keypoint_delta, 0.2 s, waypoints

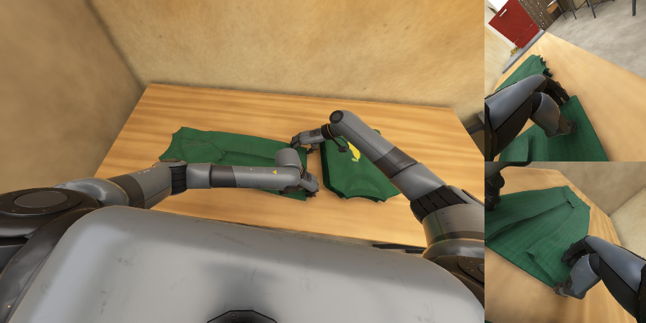R 278 647 399, -1 100 -1, -98 0 20, 44, tips 17 17 123, 26 77 125, 6 77 124, -15 77 121. L 242 649 204, -1 100 0, -98 -1 20, 43, tips 17 -17 123, 26 -77 124, 6 -77 124, -15 -77 121. Base. Head 9 62. Camera 671, 0 88 47, 100 0 0

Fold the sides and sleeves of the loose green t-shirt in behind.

R500503500505500499496500501t500500500i500500500m500500500r500500500 L499504500496500501505500499t500500500i500500500m500500500r500500500
